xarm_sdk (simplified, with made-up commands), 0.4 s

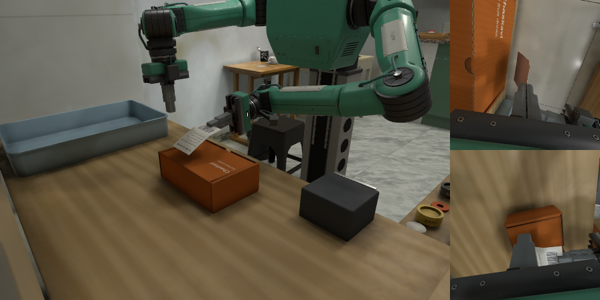R 682 -15 190, 0 8 -100, -100 5 0, 0. L 615 80 146, 99 -3 -14, 14 1 99, 0. Base. Camera 1097 690 423, -59 -69 -41, -75 66 -2
right.set_servo_cartesian([682.0, -14.5, 189.6, 179.8, 4.7, -93.0])
right.set_gripper_position(0)
left.set_servo_cartesian([615.0, 79.5, 146.2, 98.2, 0.8, 88.4])
left.set_gripper_position(0)
base.move(0.0, 0.0, 0.0)

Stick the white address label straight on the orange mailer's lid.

right.set_servo_cartesian([682.8, -11.8, 188.6, 179.8, 4.7, -93.0])
left.set_servo_cartesian([613.7, 79.6, 131.3, 98.2, 0.8, 88.4])
left.set_gripper_position(1)
base.move(0.2, 0.1, 0.0)
